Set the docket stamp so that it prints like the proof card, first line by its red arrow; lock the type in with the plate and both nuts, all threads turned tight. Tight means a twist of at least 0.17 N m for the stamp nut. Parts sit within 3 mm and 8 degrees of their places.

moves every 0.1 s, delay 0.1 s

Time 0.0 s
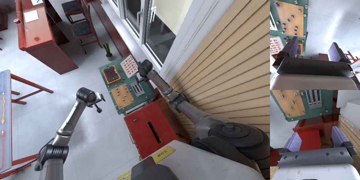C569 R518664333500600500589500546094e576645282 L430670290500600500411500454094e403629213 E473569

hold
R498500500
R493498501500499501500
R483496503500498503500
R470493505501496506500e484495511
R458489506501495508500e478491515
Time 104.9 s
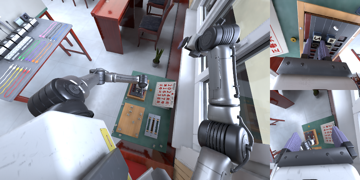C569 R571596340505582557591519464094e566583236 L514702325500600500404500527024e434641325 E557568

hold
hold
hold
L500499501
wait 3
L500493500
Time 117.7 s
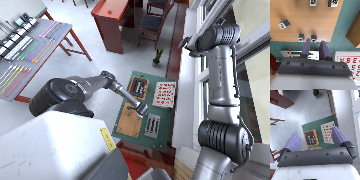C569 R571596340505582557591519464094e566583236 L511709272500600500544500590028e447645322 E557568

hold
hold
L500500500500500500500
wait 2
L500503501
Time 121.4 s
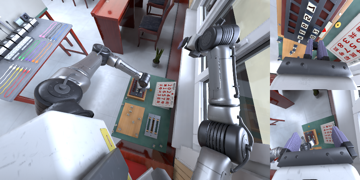C569 R571596340505582557591519464094e566583236 L516691325500600500600500497016e445612348 E557568

L503502523500515500500
L501517510
L501526503
L500525500501501500500
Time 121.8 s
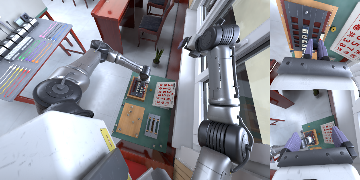C569 R571596340505582557591519464094e566583236 L517691336500600500596500474016e445609350 E557568

L500518499
L500509500
hold
hold
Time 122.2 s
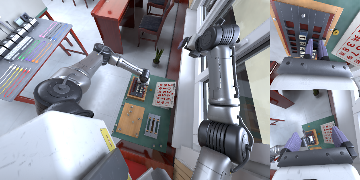C569 R571596340505582557591519464094e566583236 L517698336500600500596500473016e447613348 E557568

hold
hold
L500500500497500498500
L501501499492499496500
L501502500491499496500
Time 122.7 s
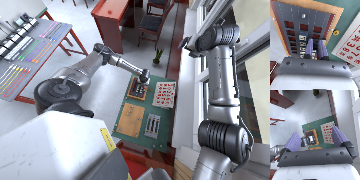C569 R571596340505582557591519464094e566583236 L517699336501600499596499473016e446613348 E557568

L501503500494500498500
L500503501
L498502502
L497501504502500500500
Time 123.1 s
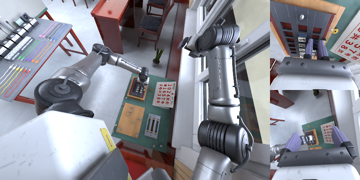C569 R571596340505582557591519464094e566583236 L517700336504599490596494474016e445613348 E557568

L498501502505500502500
L500502501507500503500
L500503500507500503500
L501503500505500502500
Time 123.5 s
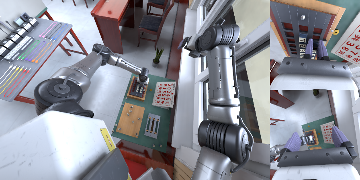C569 R571596340505582557591519464094e566583236 L517700336502600495596497473016e446613348 E557568

L501503500
L500503500
hold
L500500500
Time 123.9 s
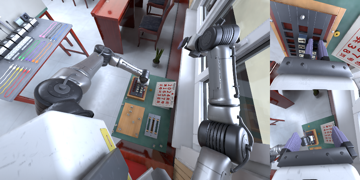C569 R571596340505582557591519464094e566583236 L517701336500600500596500473016e447614347 E557568

hold
hold
L500500500500500500510
L500500500500500500508
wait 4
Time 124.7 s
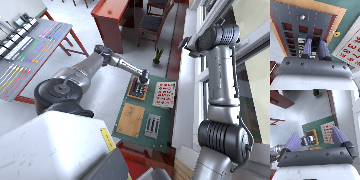C569 R571596340505582557591519464094e566583236 L517701336500600500596500473024e447614347 E557568

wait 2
L500493500
L500485499500500500504
L499474497500497500500
L498468491500493500500
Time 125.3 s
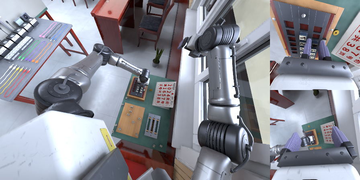C569 R571596340505582557591519464094e566583236 L517697335500600500596500473024e446613348 E557568

L494473479500485500500
L490486466500477500500e494499501
L486502453500468501500
L484511445499463501500
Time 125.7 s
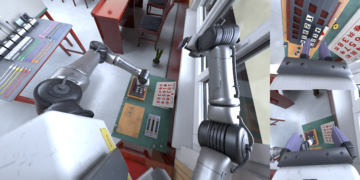C569 R571596340505582557591519464094e566583236 L514688325501600500600499498028e443610349 E557568

L484516441499461500500
L483516442500460500500
L484516443500460500500
L484516442500459500500
